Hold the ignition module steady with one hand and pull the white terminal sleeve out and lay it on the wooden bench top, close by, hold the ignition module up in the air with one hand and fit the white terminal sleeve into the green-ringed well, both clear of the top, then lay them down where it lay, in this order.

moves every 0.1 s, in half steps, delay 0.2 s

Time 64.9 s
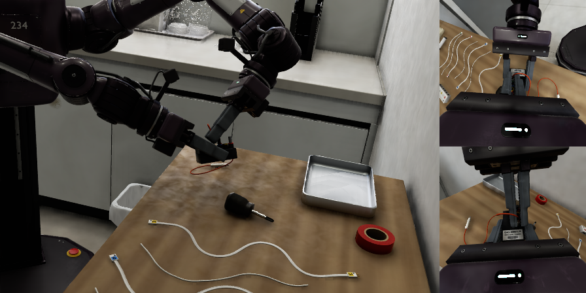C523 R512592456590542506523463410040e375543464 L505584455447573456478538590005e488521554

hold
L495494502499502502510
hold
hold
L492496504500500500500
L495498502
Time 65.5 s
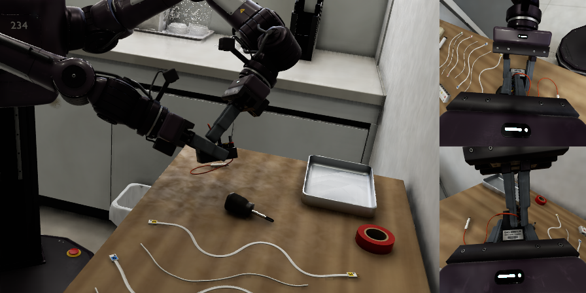C523 R512592456591542505523462410040e375543464 L505584455447573456478538590005e488521554

L502494505
L512492509
L523488513
L534486517
L540486519
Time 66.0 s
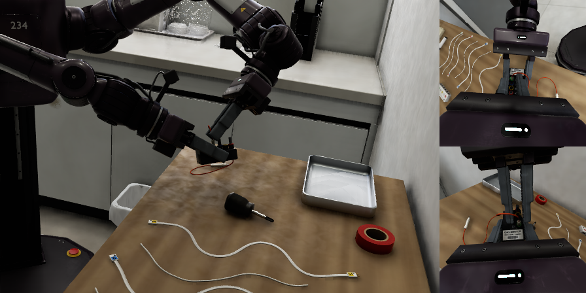C523 R512593456591542505523462410040e375544464 L506583456447573456478538590015e488521555

L542490519499502502500
L541496517499502504500
L537504515500502506533
L526510511
L512514507499500502500
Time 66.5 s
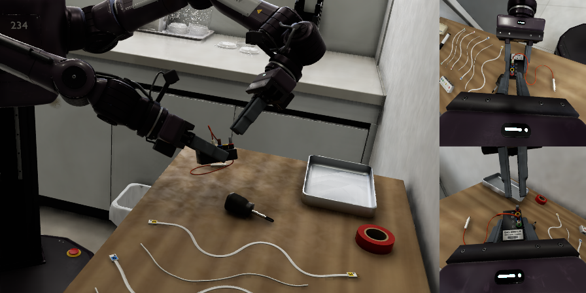C523 R512593456591542505523462410040e375544464 L518581460446572456478538590015e491526554

L501514503
L497516501
L494518500
L492516499
L484514496
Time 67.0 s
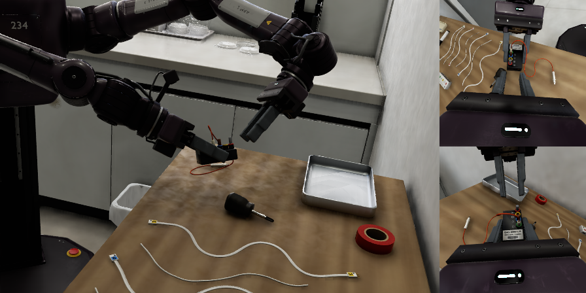C523 R512593456591542505523462410040e375544463 L523585461444570457477537590036e493531552

L477510494
L471506492
L469506491
L473504492
L481500495
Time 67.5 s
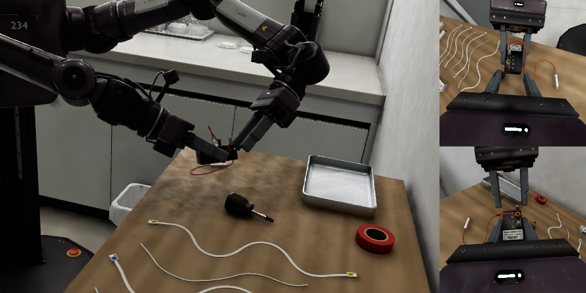C523 R512593456591542505523462410040e375544463 L519590459444570457477537590048e493531552

hold
L495498502
L497498503500500500460
L496498501500500500460
L496498501498500499460
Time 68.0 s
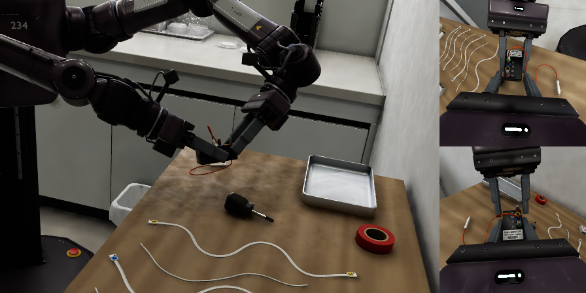C523 R512593456591542505523463410040e375544464 L515590458444570457477537590048e492529552

hold
L497498503500500500490
L497498503500500500490
L497498501500500500490
hold
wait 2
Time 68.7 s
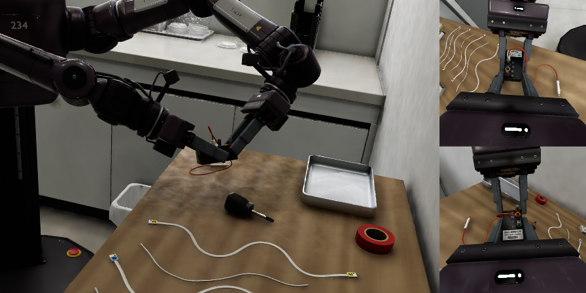C523 R512593456591542505523462410040e375544464 L515591458443570457477537590039e492529552

hold
hold
hold
hold
R495496502500500500520
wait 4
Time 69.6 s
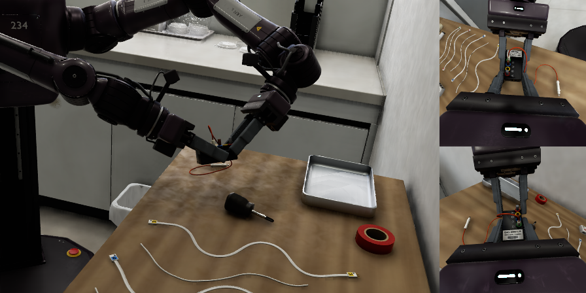C523 R512593456590542505523463410040e375544464 L515591458443570457477537590039e492530552

R496498501 L495496502
hold
hold
R493498502
R485494501
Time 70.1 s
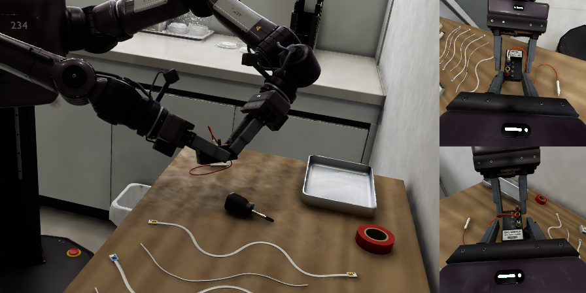C523 R512593456590542505523463410060e375544464 L515591458443570457477537590039e492529553

R473488499 L499496502
R459484496 L505496504
R447480494 L512498509500496500500
R438480495 L519500513501490504500
R436478494500500500530 L526504516504482508500
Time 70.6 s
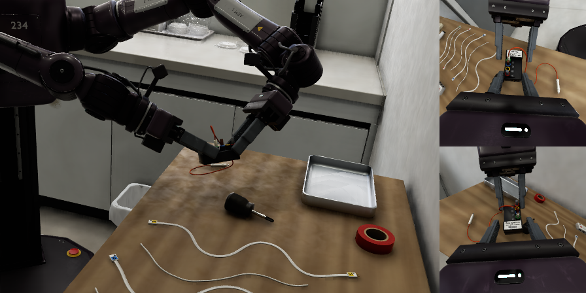C523 R505590455591542505523463410060e370540461 L516591458444570456477537590039e492530552

R436478494 L527510518505474510500
R444482495 L526514518506470513500
R459486496 L526516518506468513500
R475492498 L527516518506468513500
R487496500 L527516518507468515500
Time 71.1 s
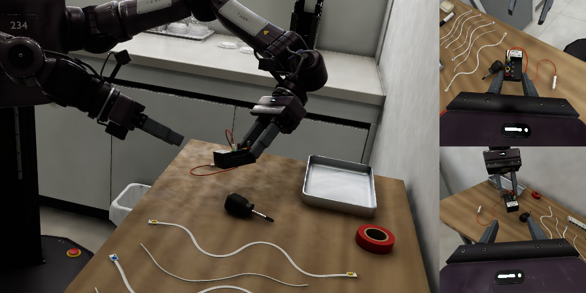C523 R490585454591542505522462410071e355532454 L524594462448567447454530584039e495533557

L527516518507466515500
R497498501 L526516518506466513500
L525514520506468513500e505508517
L525514520506468513500
L527516518506468513500
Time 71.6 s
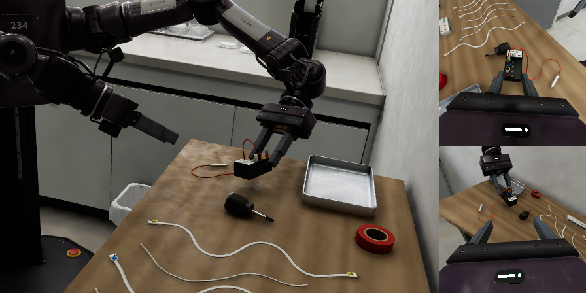C523 R488585453590542505523463410090e352531454 L533599467458565437427517566039e496536565

L527518520508468513500
L526516518506470513500
L520514516505474510500
L512514513504482508500
L506514506501490504500
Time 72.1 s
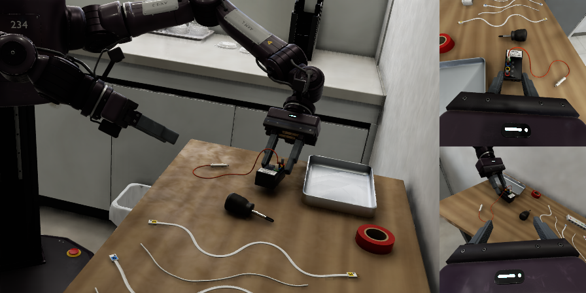C523 R488585453590542505523463410090e352531454 L541605471470564430409503542039e497538571

L501512503
L497506501500498500500
L497500503
hold
L495498502
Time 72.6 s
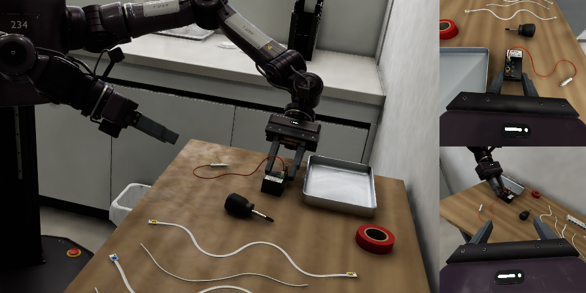C523 R488585453590542505523463410090e352531454 L543608472473564428406499535039e498540572

hold
hold
L496498501500500500510
L497498501500500500509
hold
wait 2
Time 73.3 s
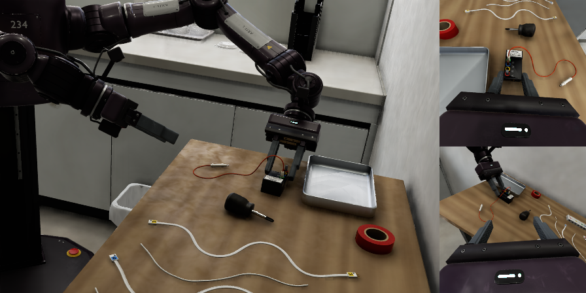C523 R488585453590542505523463410090e352531454 L543608472473564428406499535046e498540573

L495496502
L496496505
L500496513
L503492522
L507488532
